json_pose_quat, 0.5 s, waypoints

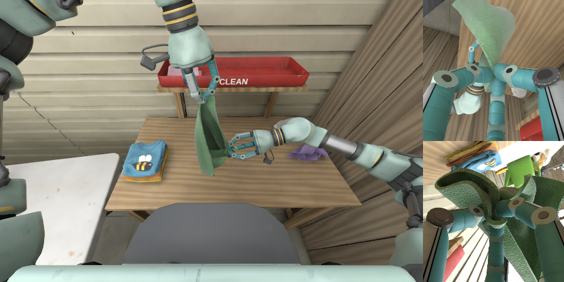R 435 -74 221, 0 92 -40, -60 32 73, 5, tips 0 -10 144, 11 4 144, -6 8 143. L 434 19 438, -1 -21 -98, 67 73 -16, 0, tips 0 8 142, 3 -6 141, -7 2 140. Base. Head 0 48. Camera 105 -1 640, 67 0 -75, 0 -100 0
{"right": {"position": [0.435, -0.074, 0.221], "rotation": [0.173, -0.267, 0.793, 0.519], "gripper": 0.005, "thumb": [0.000, -0.010, 0.144], "index": [0.011, 0.004, 0.144], "middle": [-0.006, 0.008, 0.143]}, "left": {"position": [0.434, 0.019, 0.438], "rotation": [0.034, 0.355, 0.929, -0.099], "gripper": 0.000, "thumb": [0.000, 0.008, 0.142], "index": [0.003, -0.006, 0.141], "middle": [-0.007, 0.002, 0.140]}, "base": [0.000, 0.000, 0.000], "head": [0.000, 0.838]}

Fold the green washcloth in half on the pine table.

{"right": {"position": [0.438, -0.049, 0.213], "rotation": [0.180, -0.235, 0.763, 0.575], "gripper": 0.030, "thumb": [0.000, 0.017, 0.124], "index": [-0.023, -0.013, 0.113], "middle": [0.023, -0.013, 0.114]}, "left": {"position": [0.436, -0.002, 0.447], "rotation": [0.028, 0.340, 0.936, -0.081], "gripper": 0.028, "thumb": [0.000, -0.015, 0.126], "index": [-0.023, 0.013, 0.114], "middle": [0.022, 0.012, 0.115]}}
